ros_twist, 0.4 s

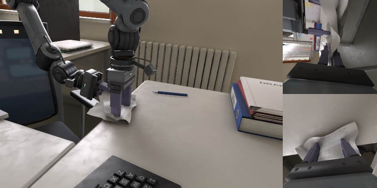R 453 18 15, 1 0 -100, -13 -99 0, 69. L 407 109 12, 96 -13 -25, -25 4 -97, 16. Base. Camera 599 -557 291, -14 92 -36, 98 18 7

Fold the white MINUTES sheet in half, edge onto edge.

right_twist: {linear: {x: 0.000, y: 0.000, z: 0.000}, angular: {x: 0.00, y: 0.00, z: 0.00}}
right_gripper: {position: 0.069}
left_twist: {linear: {x: 0.002, y: 0.004, z: 0.002}, angular: {x: 0.00, y: -0.01, z: 0.00}}
left_gripper: {position: 0.000}
cmd_vel: {linear: {x: 0.000, y: 0.000}, angular: {z: 0.000}}
